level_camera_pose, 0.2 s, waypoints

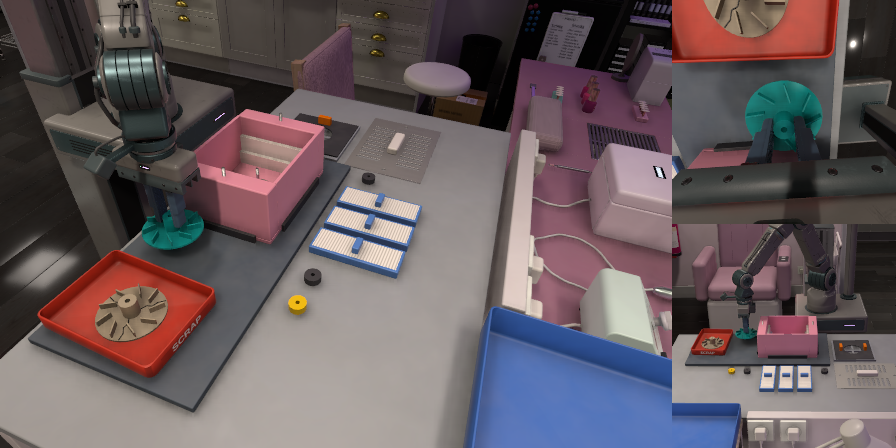R -243 460 538, 0 100 0, -94 0 35, 23. Base. Camera 1399, 3 65 76, 100 -5 0
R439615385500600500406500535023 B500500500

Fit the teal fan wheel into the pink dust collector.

R439602385500600501406499535000
